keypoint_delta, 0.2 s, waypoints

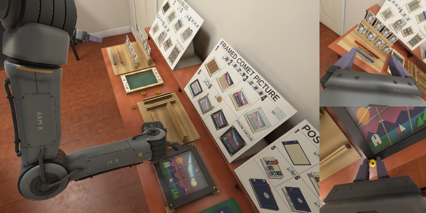R -28 771 340, 0 100 0, 0 0 -100, 24. L -374 635 1012, 76 53 38, 60 -34 -72, 94. Base. Camera 807, 0 78 62, 100 1 0

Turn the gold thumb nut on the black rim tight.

R500500500509500508490500491 L500500500 B500500500
